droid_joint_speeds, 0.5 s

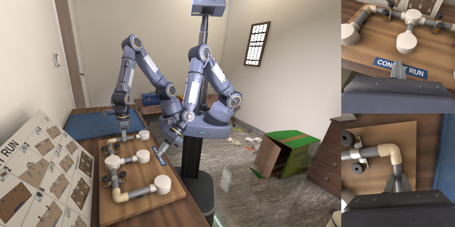R joints 28 24 6 116 -36 37 -121, 372 -355 39, 0 0 -100, -81 -59 0, 19. L joints -62 64 -32 113 -26 -25 33, 449 -131 35, 51 -47 -72, -67 -74 1, 0. Torso joints 532. Base. Camera 1032 40 478, -91 -19 -36, -22 97 4

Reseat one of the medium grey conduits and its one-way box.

[-0.01, -0.01, 0.00, 0.02, -0.01, -0.02, 0.02, 0.69, 0.00, 0.00, 0.00, 0.00, 0.00, 0.00, 0.00, 1.00, 0.000, 0.000, 0.000, 0.000]
